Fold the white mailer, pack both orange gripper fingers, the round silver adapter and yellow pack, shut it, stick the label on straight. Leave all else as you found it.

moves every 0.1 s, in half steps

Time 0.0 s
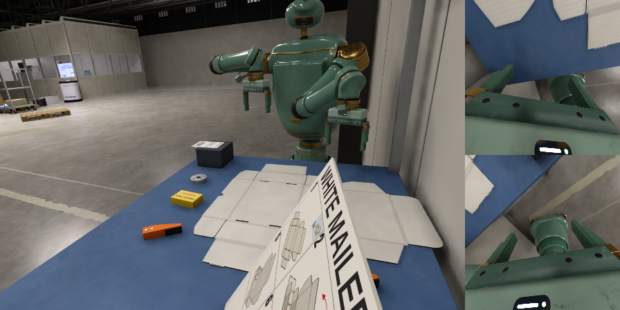C520 R524554531500600500431500572110e483504591 L592577464500600500431500572110e571553526

hold
E490503
E465509
E432517
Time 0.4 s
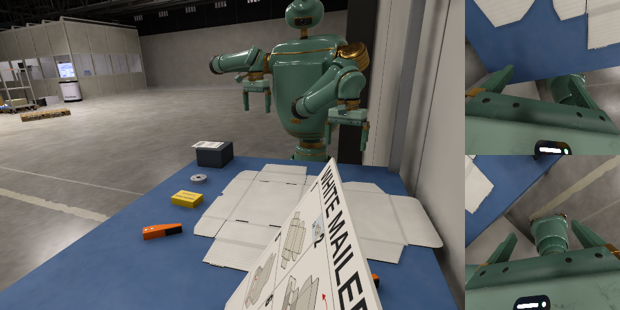C520 R524554531500600500431500572110e483504591 L592577464500600500431500572110e571553526

E406523
E396526
E409523
E439515
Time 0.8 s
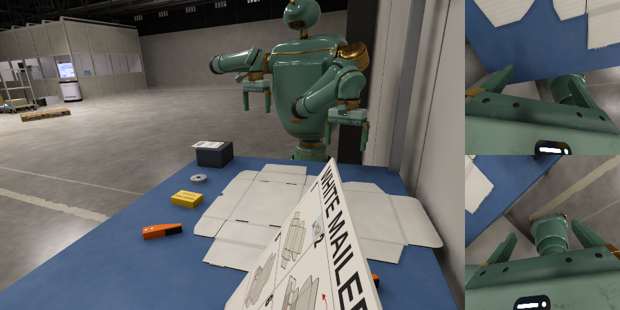C520 R524554531500600500431500572110e483504591 L592577464500600500431500572110e571553526

hold
hold
hold
hold
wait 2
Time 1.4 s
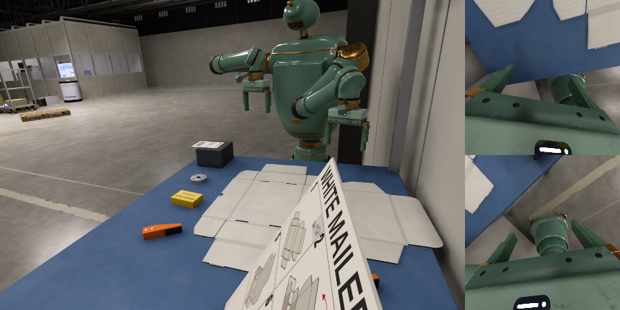C520 R524554531500600500431500572110e483504591 L592577464500600500431500572110e571553526

R501498501 L501498501
R501488501e503464503 L501488501e501488501
R501470501e509422508 L501470501e504470504
R501454501499500501500e516400512 L501454501499500501500e507454504
